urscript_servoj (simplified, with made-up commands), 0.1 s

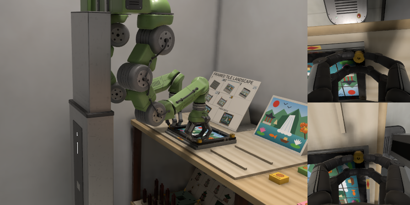R joints -15 -36 53 93 124 142 -37, 352 -124 45, 0 0 -100, -100 6 0, 19, tips 17 -18 130, 18 18 131, -18 6 129, -18 -6 129. L joints -17 -35 56 88 125 142 46, 359 111 46, -1 0 -100, 9 100 0, 19, tips 17 18 131, 18 -17 130, -18 -5 129, -18 5 129. Torso joints 705. Base. Camera -560 -1414 581, 45 86 -22, 89 -46 3
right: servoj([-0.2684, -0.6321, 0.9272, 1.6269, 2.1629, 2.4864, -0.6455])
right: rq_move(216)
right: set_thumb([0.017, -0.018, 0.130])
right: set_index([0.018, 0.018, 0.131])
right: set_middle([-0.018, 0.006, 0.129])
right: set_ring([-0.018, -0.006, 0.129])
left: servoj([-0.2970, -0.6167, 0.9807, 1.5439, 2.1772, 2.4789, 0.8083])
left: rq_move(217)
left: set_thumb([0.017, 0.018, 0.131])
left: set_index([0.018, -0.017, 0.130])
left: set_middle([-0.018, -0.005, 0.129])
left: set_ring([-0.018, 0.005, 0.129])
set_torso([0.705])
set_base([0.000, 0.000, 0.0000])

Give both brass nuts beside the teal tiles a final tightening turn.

right: servoj([-0.2649, -0.6172, 0.9165, 1.6242, 2.1609, 2.4887, -0.6073])
right: rq_move(246)
right: set_thumb([0.019, -0.001, 0.119])
right: set_index([0.014, -0.008, 0.114])
right: set_middle([-0.018, -0.016, 0.113])
right: set_ring([-0.018, 0.016, 0.113])
left: servoj([-0.2963, -0.6033, 0.9747, 1.5373, 2.1808, 2.4744, 0.8197])
left: rq_move(248)
left: set_thumb([0.018, -0.001, 0.120])
left: set_index([0.018, 0.006, 0.115])
left: set_middle([-0.018, 0.017, 0.112])
left: set_ring([-0.018, -0.016, 0.113])
